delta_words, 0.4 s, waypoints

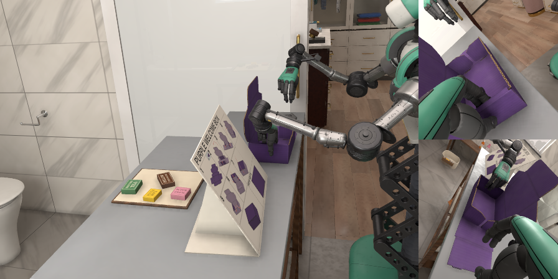R 322 512 1674, -5 100 -8, -48 -10 -87, 40, tips 15 19 124, 24 74 125, 6 74 125, -10 40 66, -21 39 60. L 184 600 1319, 2 100 4, -32 5 -95, 4, tips 15 -38 123, 22 -57 125, 5 -56 124, -10 -43 56, -22 -42 51. Base. Camera 645, -3 38 93, 100 8 0

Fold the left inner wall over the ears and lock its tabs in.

R right 0 open 23t500472500i493528499m499470460r500500500l500500500 L down 1 tipaway 0 close 3t503473487i499512495m500512494r500500499l501500500 B500500500
